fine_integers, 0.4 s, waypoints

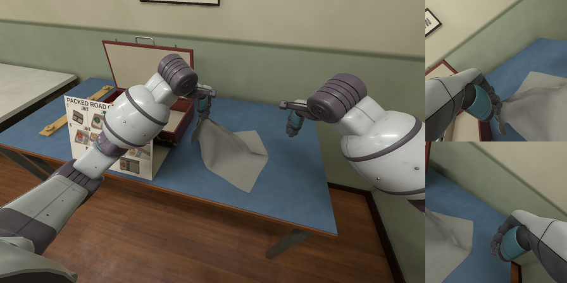R 684 -148 231, 3 -2 -100, 100 -6 3, 0, tips 20 51 153, 30 65 155, 6 64 154. L 701 190 227, 2 0 -100, -100 7 -2, 0, tips 20 -49 153, 30 -58 153, 3 -59 154. Base. Head 15 48. Camera 184 21 659, 65 17 -74, 25 -97 0
68437,-14840,23110,22611,21345,173,0,2029,5145,15254,3018,6519,15468,593,6356,15396,70130,19011,22662,-21382,22831,-260,0,2025,-4857,15275,3015,-5808,15342,349,-5943,15435,0,0,0,2534,8296

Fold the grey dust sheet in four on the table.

64823,-20609,24396,22628,21360,127,0,2129,5384,15181,3063,6319,15402,597,6290,15359,66449,13169,23941,-21391,22852,-189,0,2587,-8303,13676,2785,-3660,14228,667,-4797,14803,2,20,0,2532,8295
